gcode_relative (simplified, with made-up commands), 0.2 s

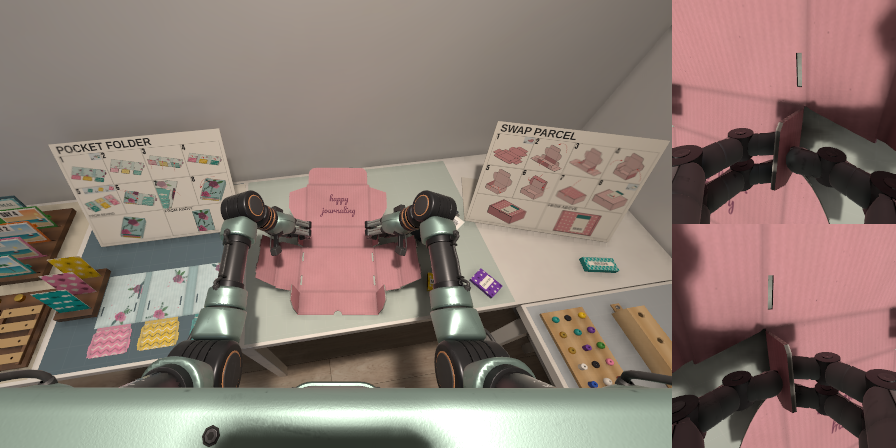R 553 -113 849, 26 43 -87, -12 90 41, 0, tips 0 -10 128, 12 7 130, -12 7 131. L 553 101 849, 25 -43 -87, 12 90 -41, 0, tips 0 10 128, 12 -7 130, -12 -7 131. Base. Head 0 56. Camera 123 0 1546, 56 0 -83, 0 -100 0

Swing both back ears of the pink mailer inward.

T1 G91 G1 X-5.9 Y-0.1 Z0.6 A0.9 B-8.3 C0.3 S0.0
T2 G91 G1 X-6.2 Y0.3 Z0.5 A-0.5 B-8.8 C-0.4 S0.0
